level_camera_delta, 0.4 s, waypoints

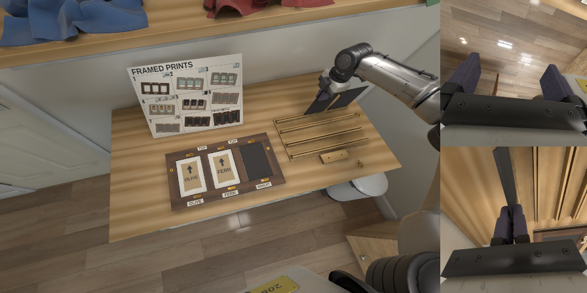R 417 547 470, 0 100 0, 23 0 -97, 6. L -377 240 -133, 0 100 0, 94 0 34, 94. Base. Head -20 66. Camera 1522, 0 91 41, 100 0 0

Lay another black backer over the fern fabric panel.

R500497500500500500494 L499500500 B500500500
